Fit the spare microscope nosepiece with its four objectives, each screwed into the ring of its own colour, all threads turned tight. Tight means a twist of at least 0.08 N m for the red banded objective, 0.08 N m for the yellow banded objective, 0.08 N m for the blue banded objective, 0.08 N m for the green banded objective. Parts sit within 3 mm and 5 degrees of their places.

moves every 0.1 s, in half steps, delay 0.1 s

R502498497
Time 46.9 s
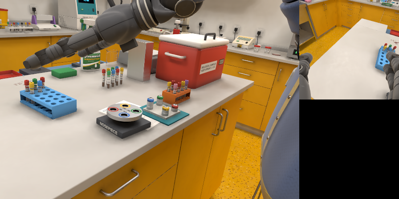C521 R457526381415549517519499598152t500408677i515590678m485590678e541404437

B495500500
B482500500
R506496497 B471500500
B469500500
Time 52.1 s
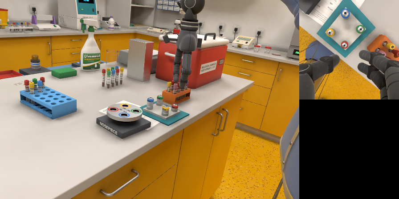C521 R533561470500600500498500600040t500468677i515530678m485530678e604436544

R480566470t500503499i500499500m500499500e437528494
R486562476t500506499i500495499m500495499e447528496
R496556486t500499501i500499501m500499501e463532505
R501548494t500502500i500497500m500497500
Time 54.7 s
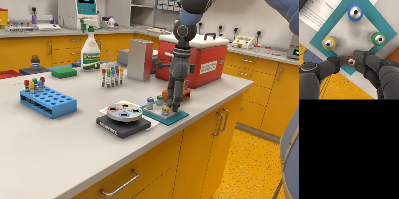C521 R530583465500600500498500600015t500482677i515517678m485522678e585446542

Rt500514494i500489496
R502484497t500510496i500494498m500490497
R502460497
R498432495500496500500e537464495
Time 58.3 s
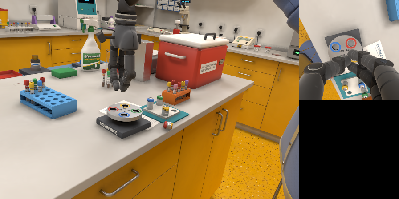C521 R483558434500600500450500586000t500493676i515506678m485507678e555429506

hold
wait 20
R524500498500508500500t500499500i500501500m500501500
R548502500500518500500t500489501i500510501m500510501
R572502502500532500500t500478500i500517500m500517500
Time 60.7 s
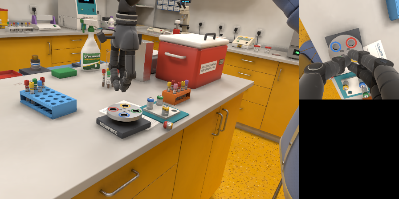C521 R485559434500600500452500588000t500493676i515507678m485507678e556430507

R591504501500546500500t500479500i500523500m500524500
R598506500501556498500t500482500i500519500e537508544
R598508500501560498500e537506541
R594520500501558498500e529514539
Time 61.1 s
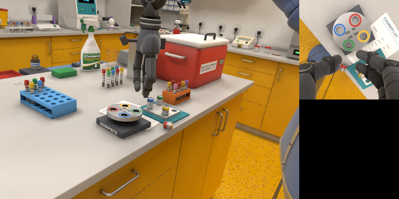C521 R503560435499600500481500598034t500471677i515527678m485528678e563431516

R584532501501552498500e517524535
R562538500499538497500e503528527
R538536498499524497500
R516520495
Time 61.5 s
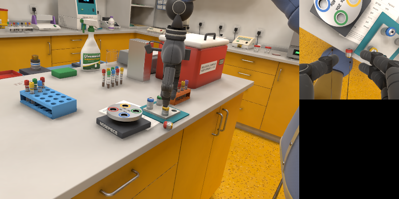C521 R520566436499600500519500598044t500466677i515532678m485533678e567434522

R505506496500502500500
hold
hold
R495504497501490489500
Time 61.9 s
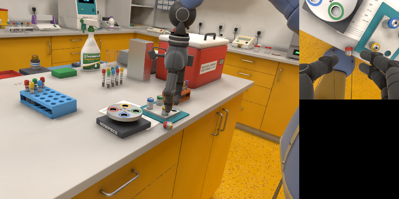C521 R522569436500600500523500597044t500466677i515532678m485533678e566436523

R488512498499476477500
R481518496497464464500
R481518496496460459500
R484518496494464465500e440512448
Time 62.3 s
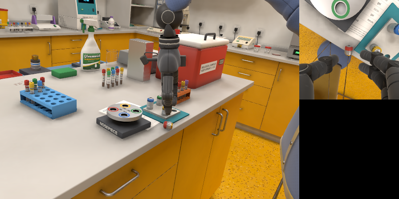C521 R521572436516599500508499600044t500466677i515532678m485533678e559438519

R489514499494474474500
R497506498497486485500
hold
hold
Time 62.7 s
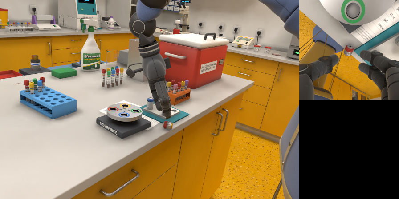C521 R518575436536593502488503599044t500466677i515532678m485533678e549440510

hold
Rt500502500i500493501m500494501
Ri500489497
Ri500489497m500493500
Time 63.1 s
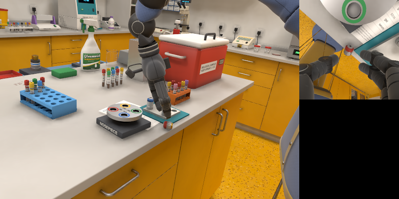C521 R518575436536593502487503599043t500466677i515532678m485532678e549440509

Ri500489497m500493500
Ri500489496m500495499
Ri500489496
Ri500489496
